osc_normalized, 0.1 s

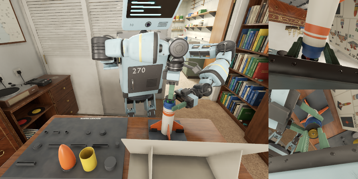R 469 -2 244, -1 0 -100, 84 -54 -1, 25. L 469 -1 187, 18 -97 -17, 98 18 0, 55. Base. Camera 910 -275 521, -87 20 -45, 23 97 -2

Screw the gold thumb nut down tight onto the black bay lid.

[0.002, 0.000, -0.001, -0.001, 0.001, -0.351, 0.60, 0.000, 0.000, 0.000, 0.000, 0.000, 0.000, 0.10, 0.000, 0.000, 0.000]
